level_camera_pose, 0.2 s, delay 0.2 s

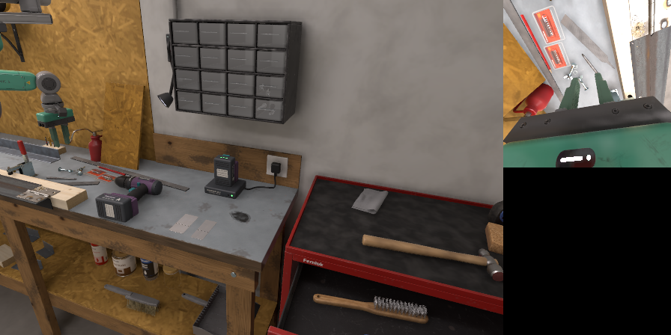R -713 422 1124, 0 100 0, -48 0 -88, 30. Base. Camera 585, 1 41 91, 100 -2 0
R322605531500600500452500412030 B500500500

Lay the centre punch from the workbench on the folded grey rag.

B499507506
